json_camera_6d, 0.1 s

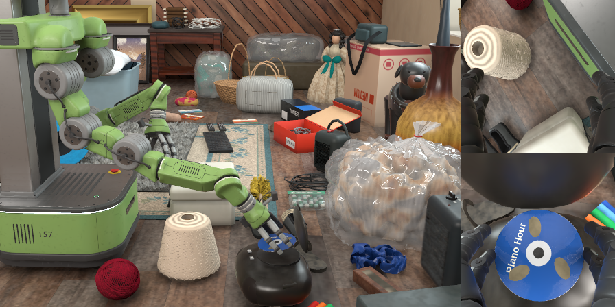R 152 262 1701, 65 69 32, 13 31 -94, 113, tips 18 -65 147, 18 64 147, -18 65 146, -18 -65 146. L -268 24 1985, -1 99 -16, -76 9 65, 126, tips 18 74 147, 18 -74 147, -18 -74 147, -18 74 147. Camera 931, 0 -96 -30
{"right": {"position": [0.152, 0.262, 1.701], "rotation": [0.750, -0.653, -0.110, 0.134, 0.312, -0.941], "gripper": 0.113, "thumb": [0.018, -0.065, 0.147], "index": [0.018, 0.064, 0.147], "middle": [-0.018, 0.065, 0.146], "ring": [-0.018, -0.065, 0.146]}, "left": {"position": [-0.268, 0.024, 1.985], "rotation": [-0.655, -0.126, -0.745, -0.756, 0.095, 0.648], "gripper": 0.126, "thumb": [0.018, 0.074, 0.147], "index": [0.018, -0.074, 0.147], "middle": [-0.018, -0.074, 0.147], "ring": [-0.018, 0.074, 0.147]}}

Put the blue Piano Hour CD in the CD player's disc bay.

{"right": {"position": [0.152, 0.262, 1.703], "rotation": [0.749, -0.653, -0.110, 0.133, 0.310, -0.941], "gripper": 0.113, "thumb": [0.018, -0.064, 0.146], "index": [0.018, 0.065, 0.147], "middle": [-0.018, 0.058, 0.147], "ring": [-0.018, -0.058, 0.148]}, "left": {"position": [-0.268, 0.024, 1.985], "rotation": [-0.655, -0.126, -0.745, -0.755, 0.096, 0.648], "gripper": 0.126, "thumb": [0.018, 0.074, 0.147], "index": [0.018, -0.074, 0.147], "middle": [-0.018, -0.074, 0.147], "ring": [-0.018, 0.074, 0.147]}}
